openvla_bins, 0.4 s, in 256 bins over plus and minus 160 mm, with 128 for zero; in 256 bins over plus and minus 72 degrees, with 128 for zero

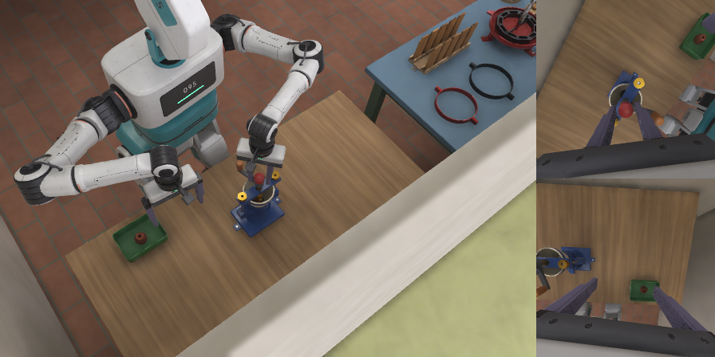R -252 87 1374, -4 49 87, -85 44 -29, 128. L -26 -2 1486, -5 49 87, -98 -20 6, 43. Base. Camera 1546, 4 -49 -87

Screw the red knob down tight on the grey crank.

128 128 128 128 128 128 255 128 128 128 132 83 48 85 128 128 128
